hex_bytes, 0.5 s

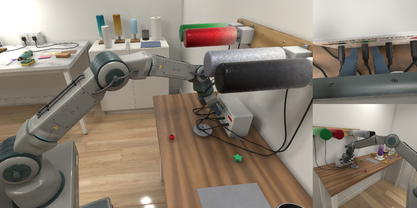R 262 504 694, 50 87 5, 9 1 -100, 26. Camera 1344, -2 55 83, 100 3 0

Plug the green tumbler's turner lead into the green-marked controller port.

7CB80555F7FF800802B61
